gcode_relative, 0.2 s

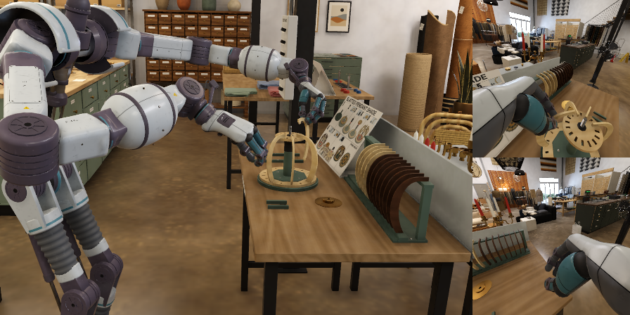R 661 -153 1062, 36 44 -82, 83 -56 6, 14, tips 21 41 153, 34 75 155, 9 75 155. L 768 434 1056, -21 -55 -81, -92 40 -4, 0, tips 21 -47 154, 29 -67 154, 7 -67 153. Base. Camera 856 -1402 1437, -19 94 -29, 98 20 2

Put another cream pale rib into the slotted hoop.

T1 G91 G1 X0.0 Y0.0 Z0.0 A0.0 B0.0 C0.0 S13.3
T2 G91 G1 X-1.7 Y-2.0 Z-19.2 A0.0 B0.4 C-5.4 S0.0
